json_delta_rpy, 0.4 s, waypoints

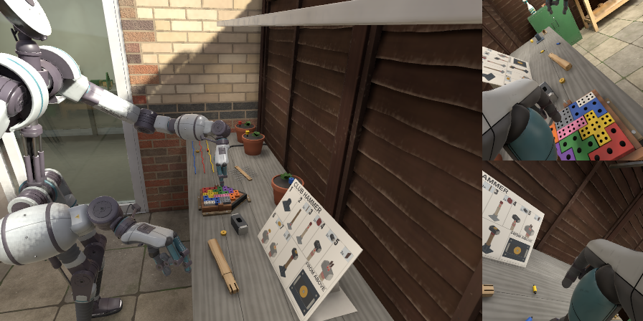R 517 -600 949, 37 -28 -88, 76 -46 46, 36, tips 22 19 153, 22 96 155, 8 54 93. L 730 41 877, 0 -1 -100, 0 100 -1, 55, tips 21 -7 153, 21 -109 154, 9 -54 93. Base. Camera 570 -1225 1571, 19 89 -42, 98 -20 2

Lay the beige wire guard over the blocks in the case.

{"right": {"position": {"x": 0.3, "y": 0.3, "z": 0.3}, "thumb": {"thumb_x": 0.0, "thumb_y": -0.3, "thumb_z": 0.0}, "middle": {"middle_x": 0.0, "middle_y": 0.0, "middle_z": 0.2}}, "left": {"position": {"x": 0.6, "y": 0.1, "z": 0.9}, "rotation": {"roll": 0.0, "pitch": 0.1, "yaw": 0.0}, "grip": 0.54, "thumb": {"thumb_x": 0.0, "thumb_y": 8.0, "thumb_z": 1.0}, "index": {"index_x": 0.0, "index_y": -10.0, "index_z": 1.0}, "middle": {"middle_x": 0.0, "middle_y": -0.1, "middle_z": -0.5}}, "base": {"forward": 0.1, "left": 0.1, "turn_left": 0.0}}
